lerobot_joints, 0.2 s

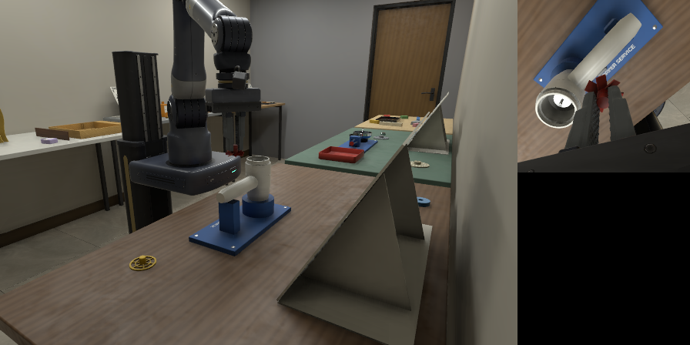R joints 34 21 93 0 65 -3, 392 -223 1044, 1 0 -100, -51 -86 0, 13. Torso joints 530. Base. Camera 783 -797 1183, -48 83 -28, 87 50 0
{"j1.pos": 33.9, "j2.pos": 21.5, "j3.pos": 93.2, "j4.pos": 0.0, "j5.pos": 64.9, "j6.pos": -3.3, "grip.pos": 12, "t1.pos": 530.0, "forward.pos": 0.0, "left.pos": 0.0, "turn_left.pos": 0.0}

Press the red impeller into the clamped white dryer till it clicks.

{"j1.pos": 27.6, "j2.pos": 19.4, "j3.pos": 96.1, "j4.pos": 0.5, "j5.pos": 64.1, "j6.pos": 3.5, "grip.pos": 0, "t1.pos": 530.0, "forward.pos": 0.1, "left.pos": 0.3, "turn_left.pos": 0.0}
